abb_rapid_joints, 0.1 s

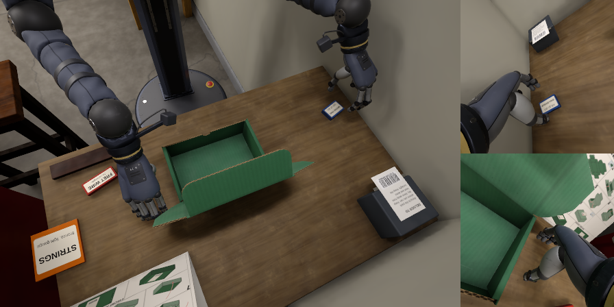R joints 29 14 -30 72 10 -59 26, 638 -165 34, 0 0 -100, 100 2 0, 86, tips 15 -4 124, 21 97 126, 4 98 126, -12 98 122, -28 99 105. L joints 12 18 9 92 9 -70 11, 557 396 78, 1 0 -100, -95 -33 0, 66, tips 15 -6 124, 24 -87 126, 7 -87 125, -10 -40 66, -21 -39 59. Torso joints 804. Base. Camera 829 -73 631, -35 18 -92, 35 94 5
T_ROB_R: MoveAbsJ [29.4,13.7,-29.5,72.2,9.9,-58.6,25.6], vmax, fine, tool0;
T_ROB_R: g_MoveTo 86.4;
T_ROB_R: Set_thumb [14.7,-3.7,124.2];
T_ROB_R: Set_index [20.7,97.3,125.5];
T_ROB_R: Set_middle [3.6,98.2,125.6];
T_ROB_R: Set_ring [-12.4,97.6,122.1];
T_ROB_R: Set_little [-27.6,98.8,105.2];
T_ROB_L: MoveAbsJ [11.8,17.9,8.9,92.4,9.4,-70.0,11.3], vmax, fine, tool0;
T_ROB_L: g_MoveTo 66.3;
T_ROB_L: Set_thumb [14.8,-6.1,124.4];
T_ROB_L: Set_index [24.2,-87.3,125.7];
T_ROB_L: Set_middle [6.8,-87.4,125.3];
T_ROB_L: Set_ring [-9.6,-40.0,66.0];
T_ROB_L: Set_little [-21.4,-39.3,59.4];
Set_torso [803.6];
Set_base [0.0,0.0,0.0];

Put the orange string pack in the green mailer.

T_ROB_R: MoveAbsJ [29.4,16.5,-28.4,72.2,12.3,-58.0,23.1], vmax, fine, tool0;
T_ROB_R: g_MoveTo 96.0;
T_ROB_R: Set_thumb [15.1,-19.7,118.0];
T_ROB_R: Set_index [20.7,114.8,118.7];
T_ROB_R: Set_middle [3.6,115.0,119.6];
T_ROB_R: Set_ring [-12.4,113.8,117.3];
T_ROB_R: Set_little [-28.6,112.6,96.6];
T_ROB_L: Set_thumb [14.9,-6.3,124.4];
T_ROB_L: Set_index [24.2,-87.5,125.7];
T_ROB_L: Set_middle [6.7,-87.6,125.3];
T_ROB_L: Set_ring [-9.6,-40.1,65.5];
T_ROB_L: Set_little [-21.3,-39.3,59.4];
